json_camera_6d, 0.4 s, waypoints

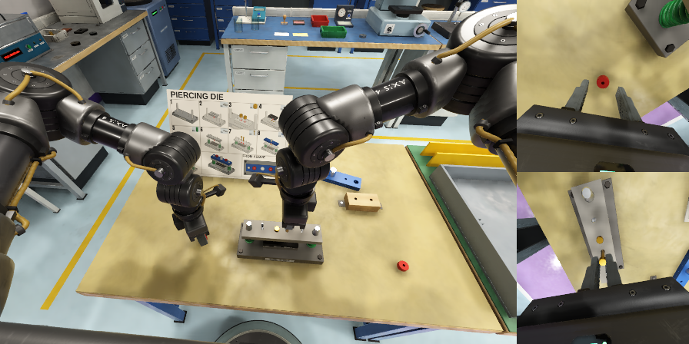R 76 123 537, 0 65 76, 8 -76 65, 13. L -164 172 614, 0 66 75, 43 68 -59, 50. Base. Camera 629, 0 -66 -75
{"right": {"position": [0.076, 0.123, 0.537], "rotation": [-0.997, -0.059, 0.052, 0.078, -0.756, 0.650], "gripper": 0.013}, "left": {"position": [-0.164, 0.172, 0.614], "rotation": [0.901, -0.323, 0.288, 0.433, 0.680, -0.592], "gripper": 0.050}, "base": [0.000, 0.000, 0.000]}

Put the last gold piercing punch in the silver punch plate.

{"right": {"position": [0.076, 0.145, 0.563], "rotation": [-0.997, -0.055, 0.050, 0.074, -0.753, 0.654], "gripper": 0.000}, "left": {"position": [-0.165, 0.172, 0.614], "rotation": [0.907, -0.318, 0.277, 0.422, 0.683, -0.596], "gripper": 0.050}, "base": [0.000, 0.000, 0.000]}
